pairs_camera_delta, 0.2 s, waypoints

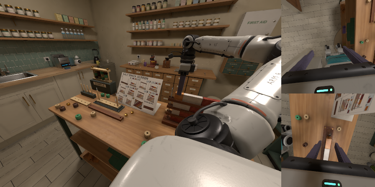R 239 -17 569, 0 88 48, 46 -43 78, 58. L -299 46 -13, 0 88 48, 46 -43 78, 128. Base. Head -63 29. Camera 526, 0 -88 -48

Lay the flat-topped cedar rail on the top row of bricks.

R: position x=+0 y=-1 z=-1 | L: position x=+0 y=+0 z=+0 | base forward=+0 left=+0 turn_left=+0.0
